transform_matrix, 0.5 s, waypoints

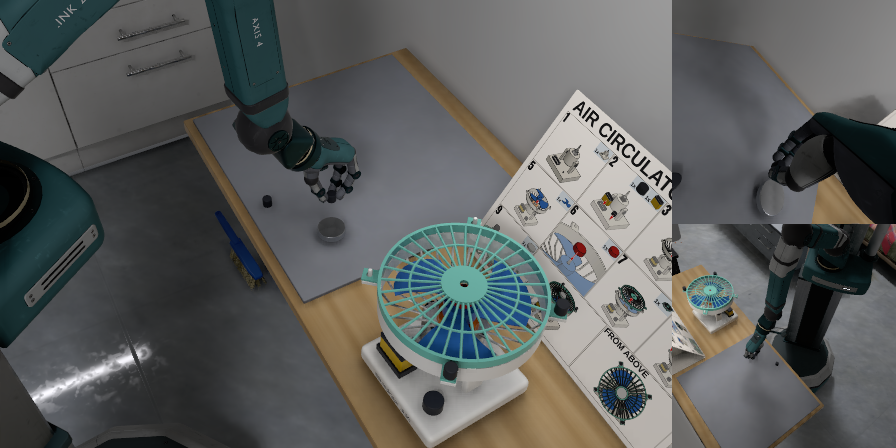R 484 -208 70, 0 0 -100, 88 -47 0, 8, tips 15 34 124, 21 55 125, 4 58 125. Base. Camera -249 -594 926, 59 30 -75, 45 -89 -1
matrix: 0.468 0.884 0.004 0.484 0.884 -0.468 -0.004 -0.208 -0.002 0.005 -1.000 0.070; gripper: 0.008; thumb: 0.015 0.034 0.124; index: 0.021 0.055 0.125; middle: 0.004 0.058 0.125
base: 0.000 0.000 0.000

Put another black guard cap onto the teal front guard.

matrix: 0.634 0.773 0.006 0.458 0.773 -0.634 -0.003 -0.311 0.002 0.006 -1.000 0.140; gripper: 0.000; thumb: 0.015 0.040 0.122; index: 0.020 0.051 0.124; middle: 0.004 0.055 0.124
